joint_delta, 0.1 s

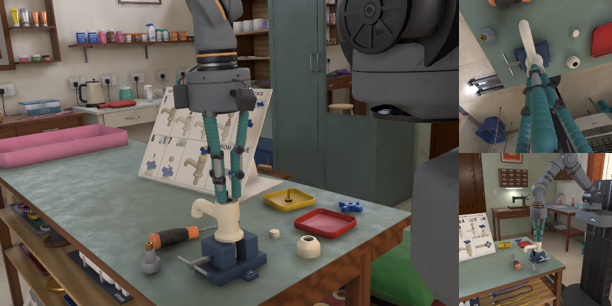R joints -42 54 35 108 -12 43 -52, 531 25 141, -1 0 -100, 48 -88 0, 19. Torso joints 810. Base. Camera 24 435 365, 75 -62 -24, -65 -76 -6

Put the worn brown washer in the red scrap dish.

R491512504495500499497497
